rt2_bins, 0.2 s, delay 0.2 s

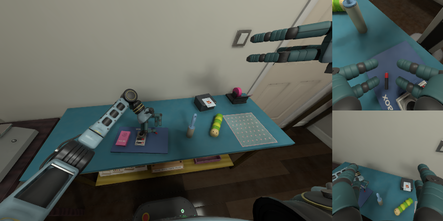R 383 -292 477, 87 36 -33, 37 -93 -4, 112, tips 19 -66 131, 19 66 131, -19 66 131, -19 -66 131. L 465 -8 60, -45 -55 -71, -78 63 0, 28, tips 19 22 109, 19 -23 109, -19 -22 109, -19 23 109. Base. Camera 132 -12 558, 68 -9 -73, -13 -99 0

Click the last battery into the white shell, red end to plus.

0 128 128 128 128 128 128 0 128 128 128 128 128 128 128 128 128 128 128 128 129 128 115 128 128 128 214 128 128 127 128 128 127 128 128 127 128 128 127 128 128 128
